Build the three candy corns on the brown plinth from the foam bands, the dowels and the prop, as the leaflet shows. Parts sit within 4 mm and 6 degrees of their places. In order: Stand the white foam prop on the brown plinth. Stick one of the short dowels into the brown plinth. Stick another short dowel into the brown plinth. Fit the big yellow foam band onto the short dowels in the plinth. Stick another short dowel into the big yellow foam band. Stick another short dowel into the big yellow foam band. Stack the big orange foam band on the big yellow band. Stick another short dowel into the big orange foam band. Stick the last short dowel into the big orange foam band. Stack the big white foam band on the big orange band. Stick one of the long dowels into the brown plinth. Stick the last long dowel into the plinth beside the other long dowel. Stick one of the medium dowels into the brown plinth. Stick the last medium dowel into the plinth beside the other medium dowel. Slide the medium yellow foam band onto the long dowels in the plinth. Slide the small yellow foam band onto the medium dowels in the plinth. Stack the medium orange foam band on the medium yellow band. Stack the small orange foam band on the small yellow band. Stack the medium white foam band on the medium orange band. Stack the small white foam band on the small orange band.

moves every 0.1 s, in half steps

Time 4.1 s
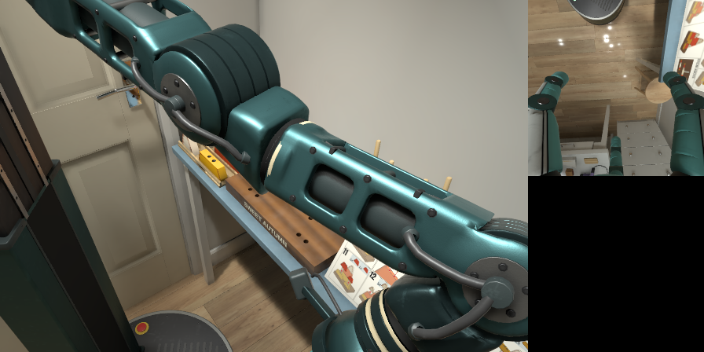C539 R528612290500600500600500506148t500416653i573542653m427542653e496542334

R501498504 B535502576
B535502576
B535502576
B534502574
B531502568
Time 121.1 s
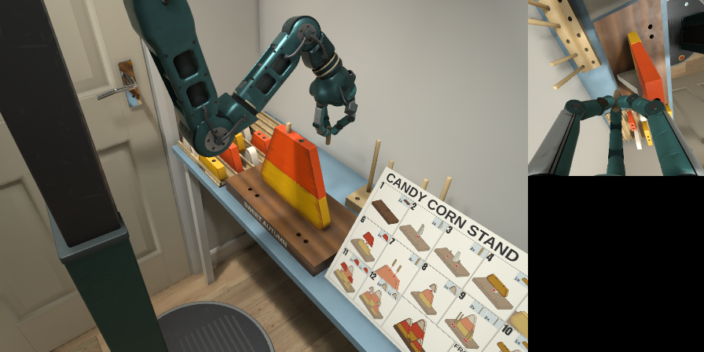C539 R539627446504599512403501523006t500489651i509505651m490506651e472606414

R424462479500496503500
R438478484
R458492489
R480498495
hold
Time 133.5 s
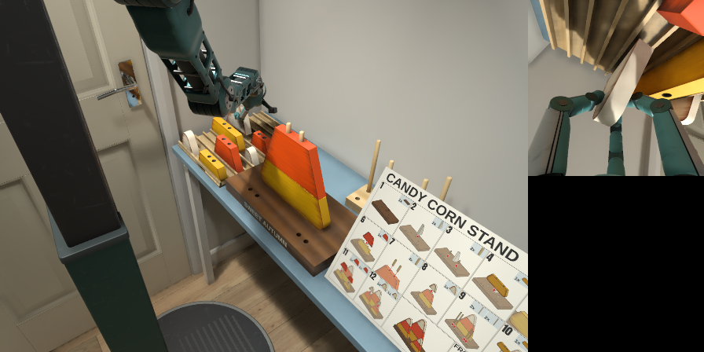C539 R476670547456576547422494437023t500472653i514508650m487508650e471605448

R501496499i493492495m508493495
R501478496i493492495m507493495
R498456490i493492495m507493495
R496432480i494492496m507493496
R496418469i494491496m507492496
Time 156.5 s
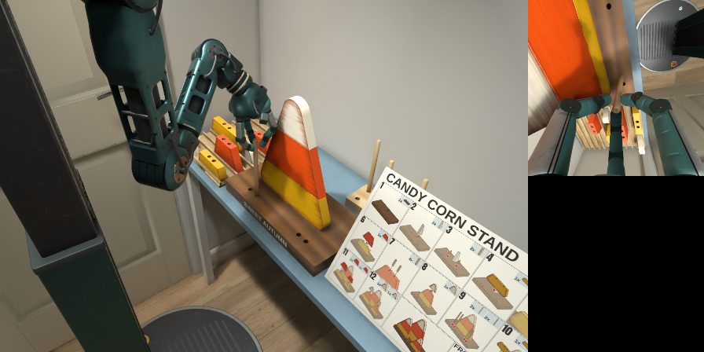C539 R495642455510599504401509511018t500483652i515509652m485509652e451617400

R500458500499500504500
R497456500497500506500
R499462501497500506500
R500470500
hold
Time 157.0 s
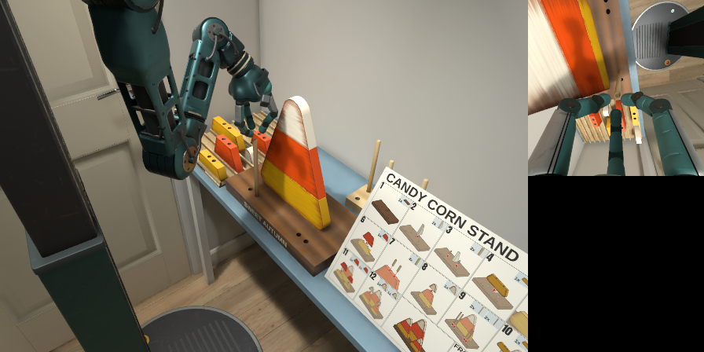C539 R494631455506600503401506511019t500482652i515509652m485509652e454617408

R499496499
hold
Rt500504500i497498500m504498500
hold
Rt500505500i496498500m504498500
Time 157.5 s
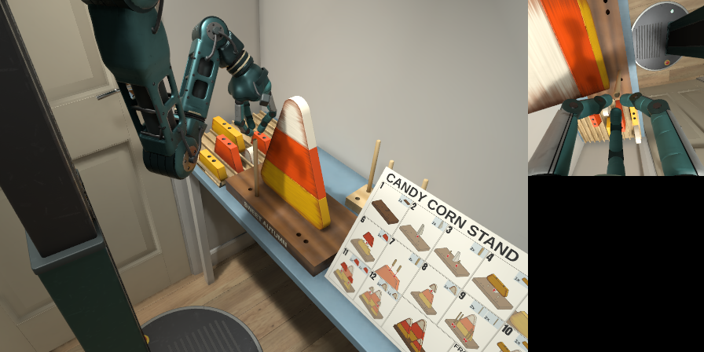C539 R494631455506600503401506511013t500485652i513508652m487507652e454617409

Rt500504500i496498500m504498500
Rt500504500i496498500m504498500
Rt500504500i496498500m504498500
Rt500504500i496498500m504498500
Rt500504500i496498500m504498500
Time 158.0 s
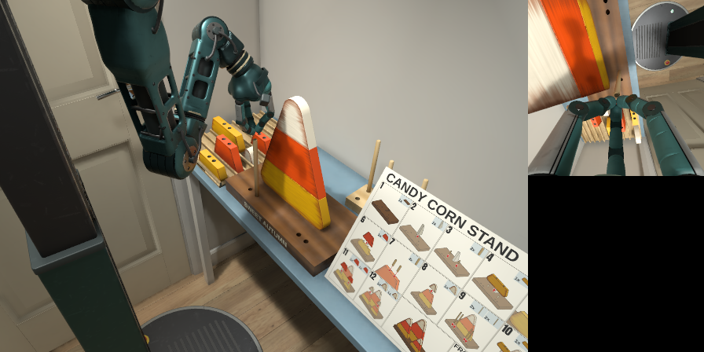C539 R494631455506600503401506511001t500491652i508505653m492505653e454617409

Rt500505500i496498500m504497500
Rt500504498i495497497m505497497
Rt500505498i494497497m506496497
Ri494496497
Rt500505498m506496497
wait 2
R500524500
R500546500
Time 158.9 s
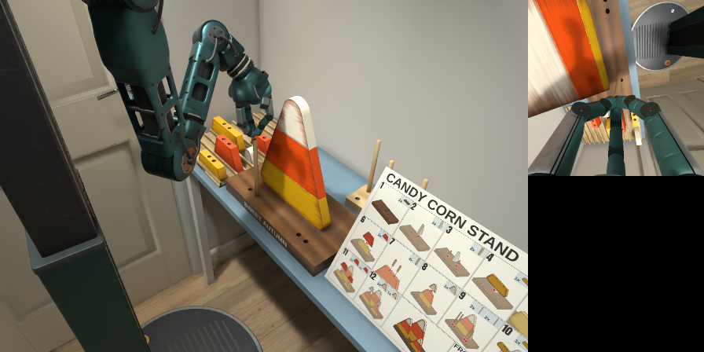C539 R494634455506600502401506511000t500492653i507504653m493504653e454617407

R497542497
R496530496500500500500
R496532496t500507496i491495495m509495495
R499538499
R500544500t500507497
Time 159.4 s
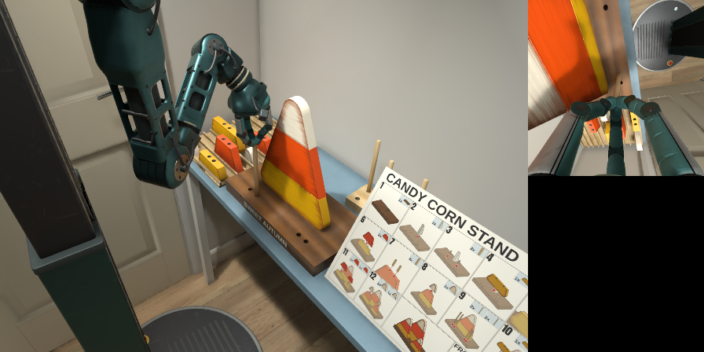C539 R494640454507600504401507511000t500493652i507504653m494504653e452617402

R500544500
R499536499
R497530497
hold
hold
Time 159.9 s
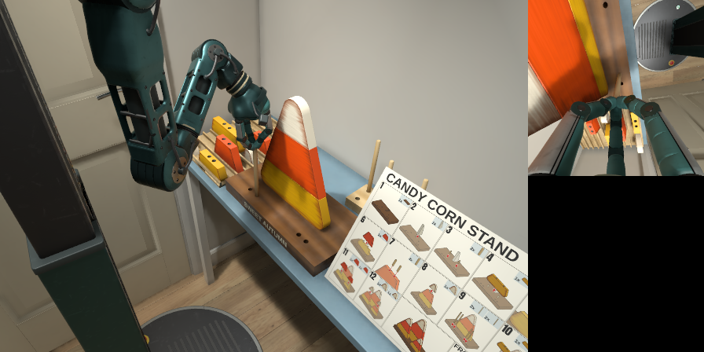C539 R494642454508600504401507511000t500493652i507504653m493504652e451617400

hold
R500520500
R501512501
R504506501
R504500501
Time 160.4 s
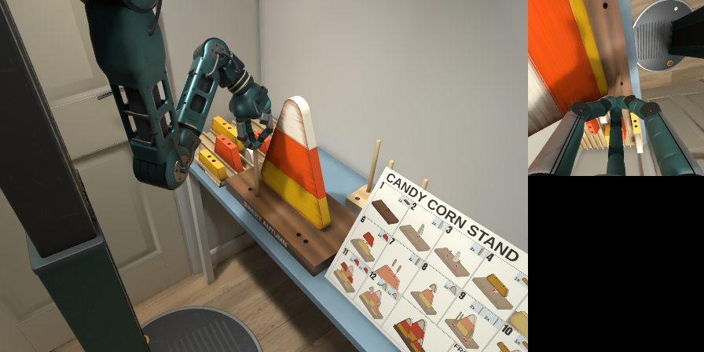C539 R494642454507600503401506511000t500493653i507504653m493504653e451618401

R501494501
R500488500i492495495
R500484500t500504497i494497496m506497496
R501486501t500501498i498499498m502499498
R501488501t500494500i505503500m495503500
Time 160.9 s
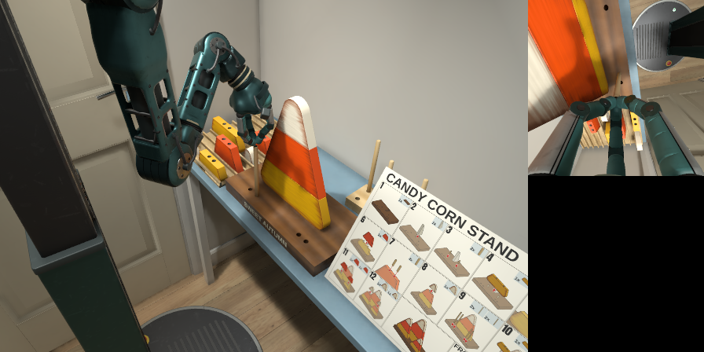C539 R494639455506600502401506511000t500492652i507504652m493504653e452617403

R500490500t500498500i502501500m498501500
R500492500t500493500i506503500m494503500
R500492500t500498500i502501500m498501500
R500494500t500495500i505503500m495503500
R500496500i503502500m497502500
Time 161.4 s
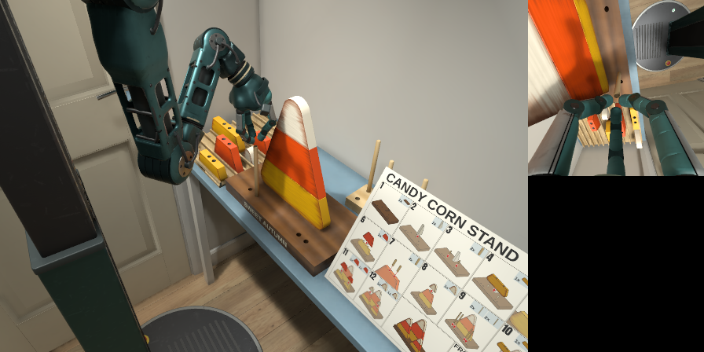C539 R494636455506600502401506511013t500485652i513507652m487507652e453617405

hold
hold
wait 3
R498484517500496497500
R500470538500494492500t500499500i501500500m499500500
R515468560499492486500
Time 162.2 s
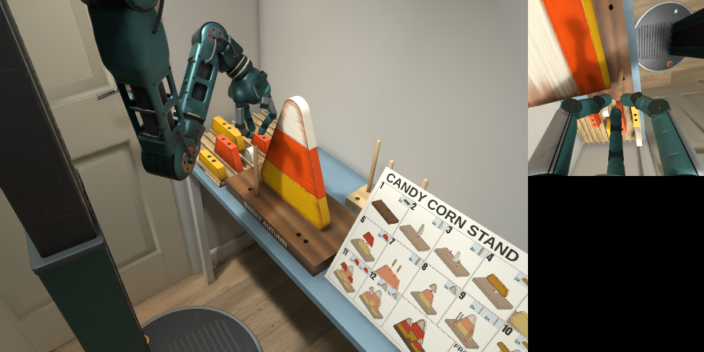C539 R494634457508600503401508509016t500483652i514508652m486508652e454617409

R534470572499494483500t500499500
R561474567499500483500
R583480552499506486500t500499500i501501500m499501500
R596488528500510489500
R601494511500516494500t500499500
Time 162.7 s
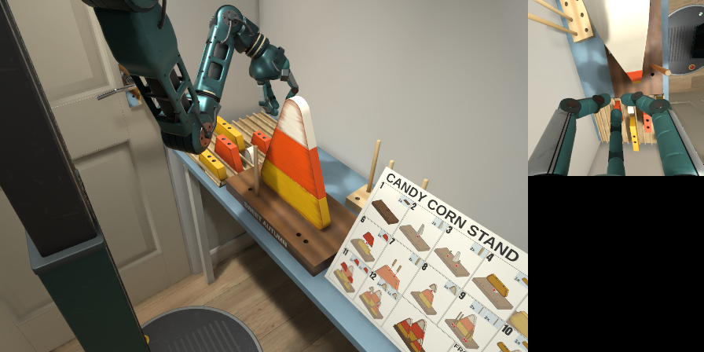C539 R512627474522597501403522510019t500482652i516509652m484509653e461613426

R605498498500520497500
R604502490499522499500t500499500m499501500
R603506486499524501500i501500500
R602506480500524503500
R602508474499526504500
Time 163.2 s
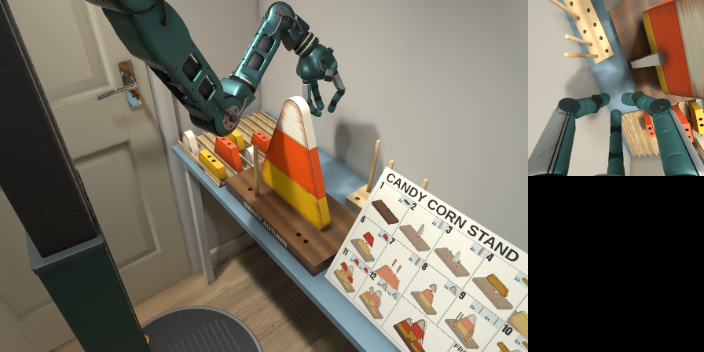C539 R541627471521598495407521530022t500481652i516509652m483510653e477606434

R601510473497528506500
R601514473499530507500
R596520472499530507500
R589530474499530510500
R577536478499526510500
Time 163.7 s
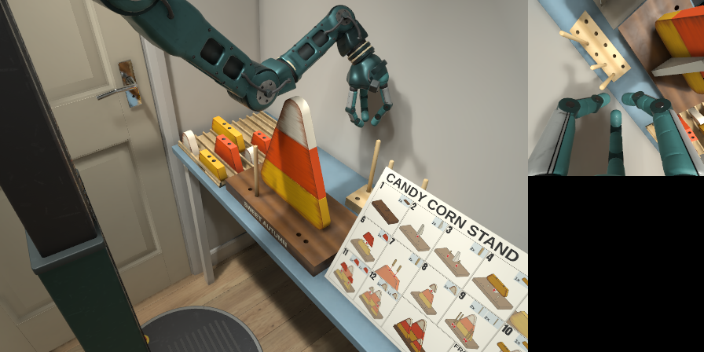C539 R568633463510599488417515554022t500481652i517510652m483510653e497593439

R549538485499518507500
R522538493500510503500
R507524498500504500500
R500508500
hold
